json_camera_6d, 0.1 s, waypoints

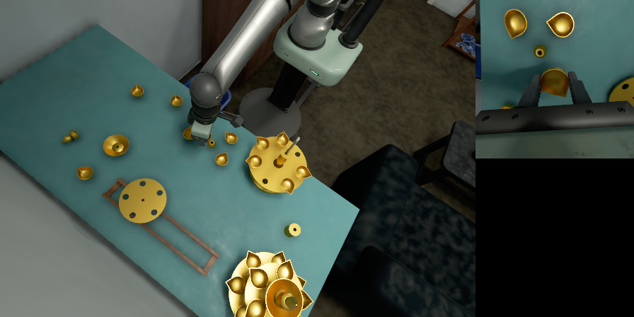R -104 -70 766, -15 38 91, -22 89 -41, 41. Camera 808, 15 -38 -91
{"arm": {"position": [-0.104, -0.070, 0.766], "rotation": [0.964, 0.259, 0.050, -0.218, 0.888, -0.406], "gripper": 0.041}}

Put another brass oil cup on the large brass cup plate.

{"arm": {"position": [-0.039, 0.002, 0.746], "rotation": [0.987, 0.028, 0.157, 0.034, 0.922, -0.385], "gripper": 0.031}}
